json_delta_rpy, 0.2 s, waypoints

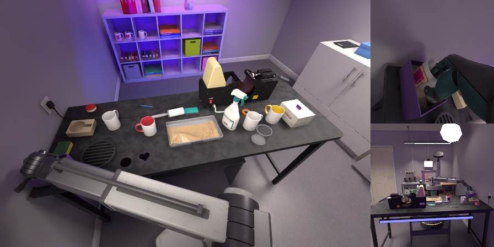R 529 650 101, 21 10 -97, 70 68 22, 26, tips 15 27 122, 24 68 123, 7 68 123, -8 32 78, -18 32 70. Base. Camera 28 148 757, 63 -21 -74, -32 -95 0

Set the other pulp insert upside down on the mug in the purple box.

{"arm": {"position": {"x": 0.3, "y": -1.5, "z": 24.6}, "thumb": {"thumb_x": -0.1, "thumb_y": 0.1, "thumb_z": 0.0}, "index": {"index_x": 0.0, "index_y": 0.1, "index_z": 0.0}, "middle": {"middle_x": 0.0, "middle_y": 0.1, "middle_z": 0.0}, "ring": {"ring_x": 0.0, "ring_y": -0.1, "ring_z": -0.3}, "little": {"little_x": 0.3, "little_y": 0.3, "little_z": 0.5}}}
